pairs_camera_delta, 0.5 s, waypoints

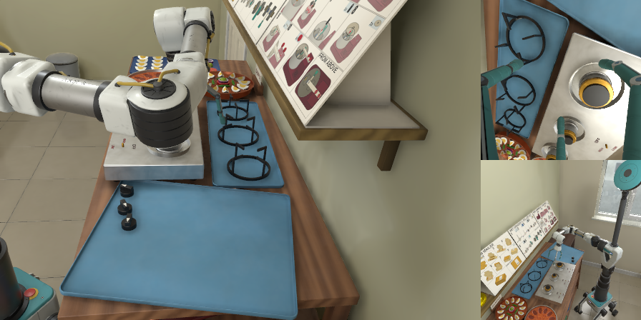R -132 -107 1125, 11 74 66, -99 6 11, 149, tips 0 -81 199, 70 41 200, -69 40 200. Base. Camera 665, 8 -85 -53

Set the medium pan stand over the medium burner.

position x=+101 y=+48 z=+28 rotation rx=+13.4 ry=+7.1 rz=-6.2 grip=+1 thumb thumb_x=+0 thumb_y=+0 thumb_z=+0 index index_x=+0 index_y=+0 index_z=+0 middle middle_x=+0 middle_y=+0 middle_z=+0 | base forward=+0 left=+0 turn_left=+0.0
